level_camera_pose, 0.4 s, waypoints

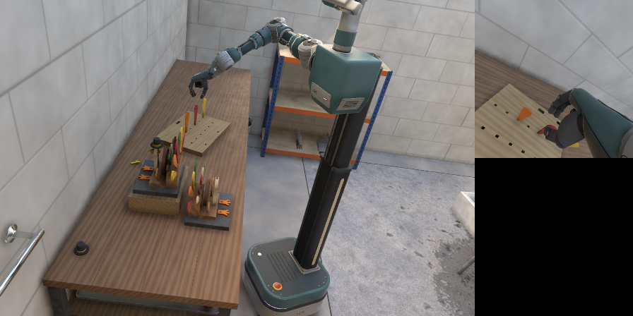R -100 734 1664, -3 100 1, -94 -3 34, 26, tips 15 26 124, 24 67 125, 6 67 125, -10 40 66, -21 39 59. Base. Camera 960, 7 54 84, 99 -13 0
R475684666497600501406497534026t500500500i500500500m500500500r500500500l500500500 B500500500

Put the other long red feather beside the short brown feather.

R473697682496600502407496536026r500500499
